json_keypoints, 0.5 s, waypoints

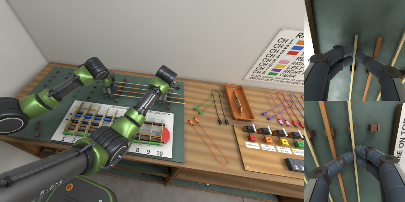R 713 -375 42, -5 -1 -100, -98 -20 5, 0, tips 0 -9 146, 12 8 148, -12 9 146. L 654 -82 39, -5 -1 -100, 98 19 -5, 0, tips 0 9 145, 12 -8 147, -12 -8 147. Base. Camera 224 -458 650, 59 17 -79, 33 -94 4
{"right": {"points": [718.8, -373.5, 161.6, 722.8, -373.2, 41.3, 703.0, -377.2, 42.3], "thumb": [0.0, -8.7, 145.7], "index": [11.5, 8.4, 147.5], "middle": [-11.5, 8.9, 146.2]}, "left": {"points": [660.2, -80.3, 159.0, 664.1, -79.7, 38.6, 644.2, -83.6, 39.6], "thumb": [0.0, 9.2, 144.9], "index": [11.5, -8.1, 146.8], "middle": [-11.5, -8.3, 146.5]}, "base": [0.0, 0.0, 0.000]}

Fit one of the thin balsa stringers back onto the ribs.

{"right": {"points": [715.3, -373.0, 200.6, 719.1, -372.8, 80.3, 699.5, -376.7, 81.3], "thumb": [0.0, -3.8, 144.0], "index": [11.5, 3.1, 145.6], "middle": [-11.5, 5.8, 144.7]}, "left": {"points": [656.2, -79.3, 198.9, 660.0, -78.9, 78.6, 640.4, -82.8, 79.6], "thumb": [0.0, 5.4, 143.5], "index": [11.5, -4.4, 145.5], "middle": [-11.5, -5.6, 145.6]}}
